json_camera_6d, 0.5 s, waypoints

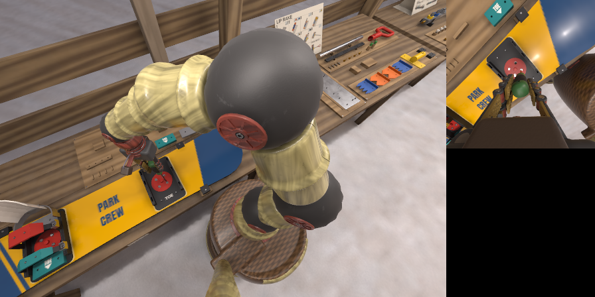R -270 75 703, -1 48 88, 99 11 -5, 32. Base. Camera 865, 0 -48 -88
{"arm": {"position": [-0.270, 0.075, 0.703], "rotation": [0.121, -0.873, 0.473, 0.993, 0.110, -0.051], "gripper": 0.032}, "base": [0.000, 0.000, 0.000]}

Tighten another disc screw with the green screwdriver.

{"arm": {"position": [-0.278, 0.067, 0.708], "rotation": [-0.809, -0.518, 0.276, 0.587, -0.709, 0.390], "gripper": 0.023}, "base": [0.000, 0.000, 0.000]}
